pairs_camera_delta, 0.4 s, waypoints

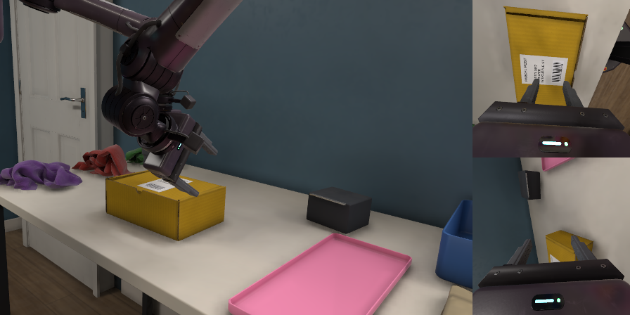R -68 25 707, 44 46 77, -38 87 -31, 80. L -187 7 865, -6 98 19, -58 12 -80, 48. Base. Camera 330, 6 -98 -19

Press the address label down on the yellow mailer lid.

R: position x=-2 y=-1 z=-1 rotation rx=+0.0 ry=+0.0 rz=-0.1 | L: position x=-66 y=-45 z=+20 grip=+32 | base forward=+0 left=+0 turn_left=+0.0
